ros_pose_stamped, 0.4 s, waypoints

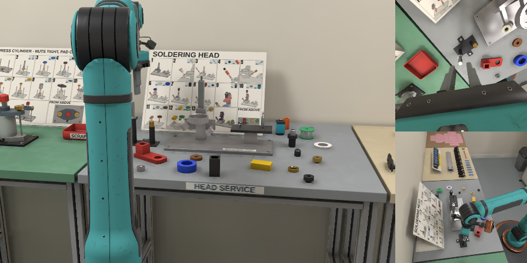R 569 344 175, 1 -2 -100, -1 -100 2, 26. Camera -568 -568 468, 82 49 -28, 51 -86 0
pose: {position: {x: 0.5693, y: 0.3439, z: 0.1748}, orientation: {x: 1.000, y: -0.003, z: 0.003, w: 0.011}}
gripper: {position: 0.0261}

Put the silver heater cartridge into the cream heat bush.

pose: {position: {x: 0.5677, y: 0.3445, z: 0.1175}, orientation: {x: 1.000, y: 0.002, z: 0.000, w: 0.000}}
